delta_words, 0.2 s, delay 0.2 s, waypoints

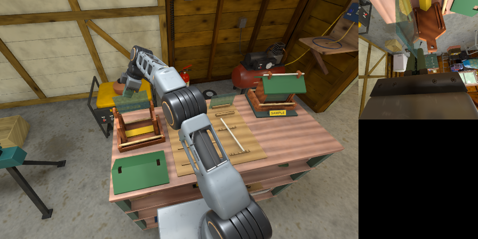R -236 476 584, -47 87 -14, 28 0 -96, 2. Base. Head -12 48. Camera 1600, 0 74 67, 100 0 0

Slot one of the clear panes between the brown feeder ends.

R right 4 down 9 away 2 tipnear 1 tipleft 2 close 2 B500500500
